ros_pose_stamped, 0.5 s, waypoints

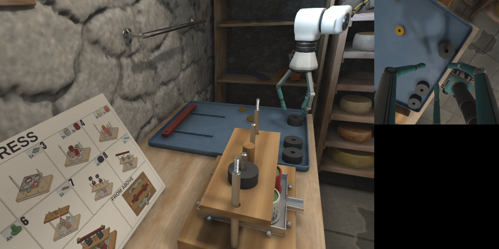R 434 -279 92, 0 1 -100, -100 8 0, 68, tips 0 -41 200, 35 20 200, -35 21 200. Base. Camera 531 621 453, 31 -85 -43, -95 -31 -6
pose: {position: {x: 0.4345, y: -0.2791, z: 0.0917}, orientation: {x: -0.678, y: 0.735, z: 0.003, w: 0.004}}
gripper: {position: 0.0682}
thumb: {thumb_x: 0.0000, thumb_y: -0.0407, thumb_z: 0.1996}
index: {index_x: 0.0345, index_y: 0.0202, index_z: 0.1995}
middle: {middle_x: -0.0351, middle_y: 0.0207, middle_z: 0.1999}
base: {forward: 0.0000, left: 0.0000, turn_left: 0.000}

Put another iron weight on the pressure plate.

pose: {position: {x: 0.4287, y: -0.3431, z: 0.0599}, orientation: {x: -0.676, y: 0.737, z: -0.001, w: 0.003}}
gripper: {position: 0.0680}
thumb: {thumb_x: 0.0000, thumb_y: -0.0408, thumb_z: 0.1995}
index: {index_x: 0.0354, index_y: 0.0206, index_z: 0.1996}
middle: {middle_x: -0.0351, middle_y: 0.0206, middle_z: 0.1999}
base: {forward: 0.0000, left: -0.0001, turn_left: 0.000}
